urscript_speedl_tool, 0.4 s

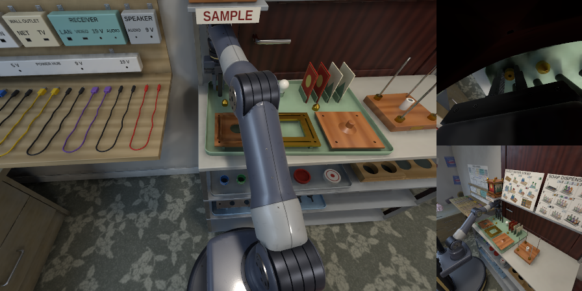R 3 460 679, 0 100 2, 100 0 4, 22. Base. Camera 478, 0 78 62, 100 0 0

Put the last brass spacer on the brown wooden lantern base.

speedl(in_tool([-0.002, 0.004, -0.040, -0.03, 0.00, -0.18]), a=5)
rq_move(210)
set_base([0.000, 0.000, 0.000])
